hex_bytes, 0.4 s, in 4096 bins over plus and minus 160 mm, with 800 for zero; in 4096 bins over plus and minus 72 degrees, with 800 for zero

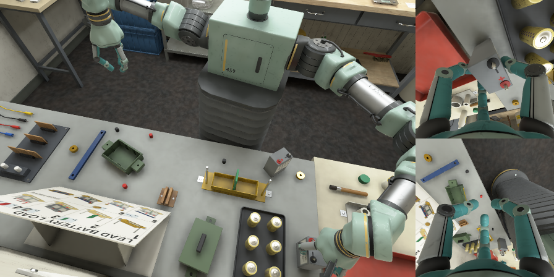R -292 478 630, 0 100 0, 93 0 38, 27, tips 0 -22 146, 19 11 147, -19 10 146. L 326 689 95, 1 100 0, -99 1 17, 41, tips 0 40 147, 16 -16 143, -16 -16 143. Base. Camera 776, 2 82 57, 100 -2 0

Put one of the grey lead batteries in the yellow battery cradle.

8028047FE800800800CE98008008008008008008008008007468BE4878008038D1D108008008008338168157D181580C800800800
